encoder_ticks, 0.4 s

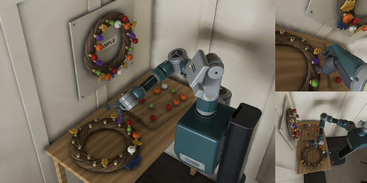R joints 89 37 -110 109 46 -87 117, 549 -126 110, 3 -2 -100, 81 -58 3, 25, tips 14 19 124, 15 75 126, 6 44 71, -10 41 61, -22 40 55. Torso joints 656. Base. Camera -247 903 1317, 43 -65 -62, -83 -56 0
3064,2469,794,3290,2568,1064,3376,25,14,19,124,15,75,126,6,44,71,-10,41,61,-22,40,55,656,0,0,2048

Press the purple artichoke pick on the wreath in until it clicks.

3056,2459,791,3312,2564,1044,3403,25,15,19,124,15,75,126,6,43,74,-10,41,64,-22,40,58,655,0,0,2048
